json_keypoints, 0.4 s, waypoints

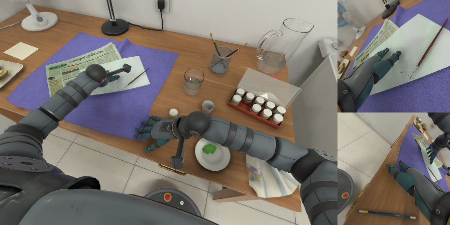R 301 105 744, 3 -6 -100, 4 100 -6, 48, tips 69 88 87, 35 146 93, 6 156 99, -23 148 93, -49 124 82. L 461 422 737, -3 2 -100, -71 -71 1, 50, tips 69 -88 87, 34 -146 93, 6 -158 96, -23 -148 93, -49 -124 82. Camera 118 24 1280, 50 17 -85, 32 -95 0
{"right": {"points": [298.2, 112.6, 864.2, 299.8, 71.0, 746.6, 302.6, 139.3, 742.4], "thumb": [68.5, 87.7, 86.8], "index": [34.6, 146.0, 93.3], "middle": [5.8, 156.5, 98.6], "ring": [-22.9, 147.8, 93.1], "little": [-49.1, 123.9, 81.7]}, "left": {"points": [464.7, 420.4, 856.8, 436.6, 397.7, 737.2, 485.8, 446.8, 736.6], "thumb": [68.8, -87.8, 86.8], "index": [34.5, -146.3, 92.9], "middle": [6.4, -158.2, 95.8], "ring": [-22.9, -147.8, 93.5], "little": [-49.1, -124.2, 81.6]}}

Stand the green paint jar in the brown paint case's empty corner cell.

{"right": {"points": [298.5, 114.2, 860.8, 298.7, 70.5, 744.1, 302.1, 137.3, 738.4], "thumb": [68.2, 87.0, 87.1], "index": [34.2, 145.3, 94.0], "middle": [6.3, 152.0, 103.9], "ring": [-23.0, 148.7, 92.5], "little": [-48.9, 123.6, 81.8]}, "left": {"points": [465.4, 446.2, 855.3, 436.9, 423.5, 735.9, 485.3, 471.7, 734.7], "thumb": [68.2, -87.7, 86.9], "index": [34.5, -146.5, 92.9], "middle": [5.4, -155.7, 99.5], "ring": [-22.9, -147.6, 93.4], "little": [-49.2, -124.3, 81.7]}}
